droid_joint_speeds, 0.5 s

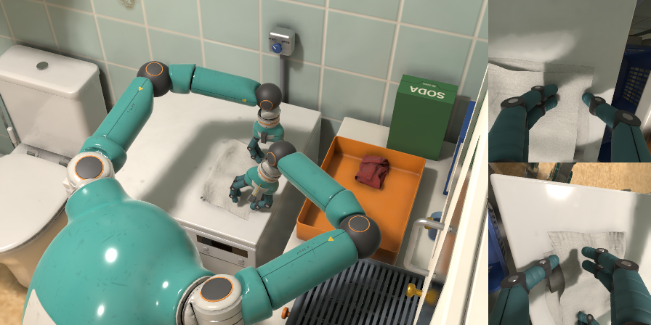R joints 113 44 -77 103 107 -66 -36, 419 71 877, -18 38 -91, -40 82 42, 34, tips 0 -25 145, 12 26 147, -12 26 147. L joints 119 56 -90 85 -78 80 -12, 578 149 868, 1 0 -100, 43 -90 0, 36, tips 0 28 146, 12 -26 146, -12 -26 147. Torso joints 386. Base. Camera -292 -765 2181, 45 53 -72, 74 -67 -3

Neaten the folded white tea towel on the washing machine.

[-0.03, 0.12, 0.01, 0.25, -0.05, 0.04, 0.13, 0.68, 0.000, -0.003, -0.001, 0.000, 0.000, 0.000, 0.000, 0.000, 0.000, 0.00, 0.00, 0.00, 0.00, 0.00, 0.00, 0.00, 0.71, 0.000, 0.000, 0.000, 0.000, 0.000, 0.000, 0.000, 0.000, 0.000, 0.000, 0.000, 0.000, 0.000]
